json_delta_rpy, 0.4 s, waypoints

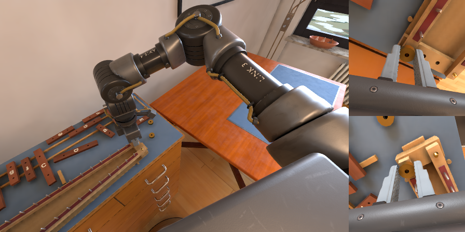R 474 -7 1008, 0 0 -100, -99 -10 0, 24. L 329 451 1007, 1 0 -100, -81 -59 -1, 22. Base. Camera 121 -30 1522, 60 -25 -76, -39 -92 0

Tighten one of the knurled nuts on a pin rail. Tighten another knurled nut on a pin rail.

{"right": {"position": {"x": 0.2, "y": 0.2, "z": -0.1}, "rotation": {"roll": -0.2, "pitch": 0.1, "yaw": 19.2}, "grip": 0.00}, "left": {"position": {"x": -0.2, "y": -0.9, "z": -0.2}, "rotation": {"roll": -0.1, "pitch": 0.1, "yaw": 19.3}, "grip": 0.00}}
